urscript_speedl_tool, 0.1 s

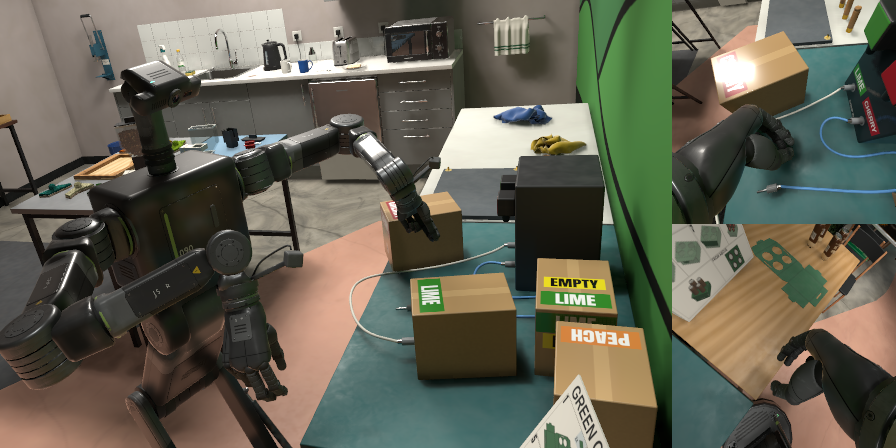R -172 602 751, 21 94 28, -8 30 -95, 32, tips 15 23 124, 24 71 125, 7 70 125, -10 40 66, -21 39 59. L 166 682 1350, 42 87 -25, 5 -30 -95, 0, tips 15 -39 125, 24 -54 126, 6 -54 126, -10 -40 66, -21 -39 59. Base. Camera 857, -5 42 91, 99 13 0

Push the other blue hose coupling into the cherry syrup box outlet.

speedl(in_tool([-0.001, -0.006, -0.001, 0.00, 0.00, 0.00]), a=5) # right
rq_move(170) # right
set_thumb([0.000, 0.000, 0.000]) # right
set_index([0.000, 0.000, 0.000]) # right
set_middle([0.000, 0.000, 0.000]) # right
set_ring([0.000, 0.000, 0.000]) # right
set_little([0.000, 0.000, 0.000]) # right
speedl(in_tool([-0.094, -0.149, -0.161, -0.15, -0.05, -0.59]), a=5) # left
rq_move(254) # left
set_thumb([0.000, 0.006, -0.010]) # left
set_index([0.000, -0.015, -0.009]) # left
set_middle([0.000, -0.025, -0.010]) # left
set_ring([0.000, 0.000, 0.000]) # left
set_little([0.000, 0.000, 0.000]) # left
set_base([0.000, 0.000, 0.00])
